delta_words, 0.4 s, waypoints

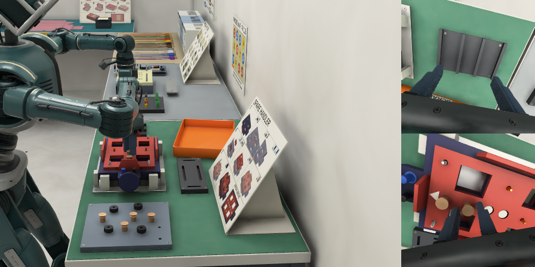R -215 679 1704, 1 100 0, -58 0 81, 30. L -271 624 2102, 2 100 0, -7 0 100, 86. Base. Camera 763, 1 34 94, 100 -2 0

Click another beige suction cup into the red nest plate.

R left 2 up 21 near 13 L right 0 B500500500
